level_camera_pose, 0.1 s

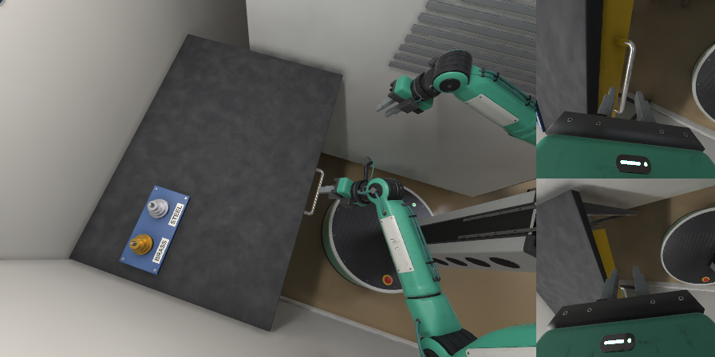R 360 689 435, -33 94 10, 89 35 -29, 26. L 197 820 205, -53 83 18, 79 56 -26, 36. Base. Camera 1606, 0 96 30, 100 0 0
R590672359467594510589535471026 L549705301447583518579556474036 B500500500

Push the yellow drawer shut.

L551703301447583518579556474036
